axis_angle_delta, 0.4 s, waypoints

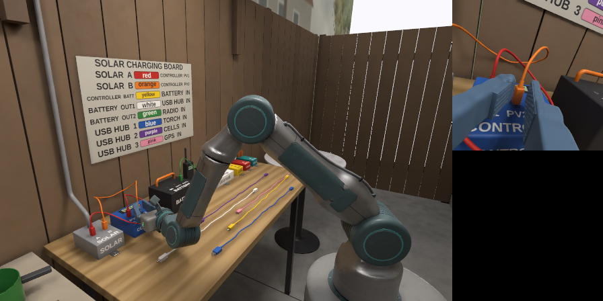R 690 244 84, 99 -10 -3, -10 -100 0, 18. Base. Camera -72 662 513, 64 -72 -27, -74 -67 0

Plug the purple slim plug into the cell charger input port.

position: -4.1 -0.1 4.8; rotation: -0.37 0.64 0.67 9.4; gripper: 2.3
base: 0.0 0.0 0.0
